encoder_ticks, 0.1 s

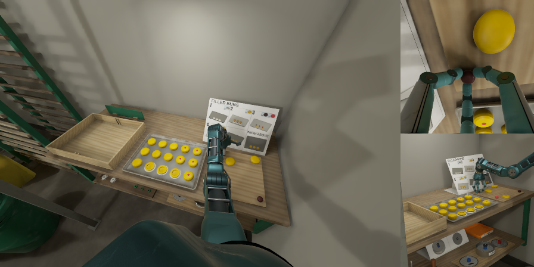R joints -43 44 59 -29 -76 -132, 533 355 828, 0 0 -100, -100 8 0, 23, tips 0 -18 152, 18 10 152, -18 10 152. Torso joints 620. Base. Head 47 45. Camera 85 60 1518, 48 52 -71, 74 -68 0
1556,2548,2722,1715,1188,547,23,0,-18,152,18,10,152,-18,10,152,620,0,0,2048,2588,2561

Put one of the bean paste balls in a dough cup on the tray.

1556,2547,2733,1716,1179,542,8,0,-14,150,13,8,149,-12,7,150,620,0,0,2048,2588,2561
